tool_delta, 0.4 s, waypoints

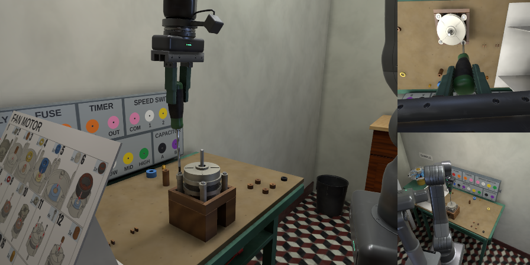R -45 69 588, -6 100 5, -60 0 -80, 29. Base. Camera 381, 0 24 97, 100 1 0

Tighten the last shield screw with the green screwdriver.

R500501502508499604490 B500500500
